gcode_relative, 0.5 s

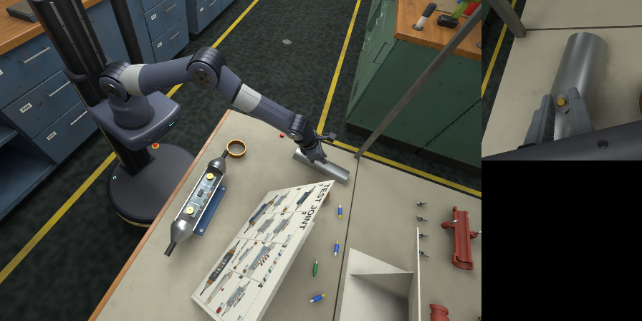R 789 320 53, 56 40 -73, 57 -82 0, 19. Base. Camera 798 -326 785, -29 48 -83, 79 60 8

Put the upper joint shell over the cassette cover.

G91 G1 X0.0 Y-1.1 Z33.2 A0.0 B0.0 C0.0 S12.9
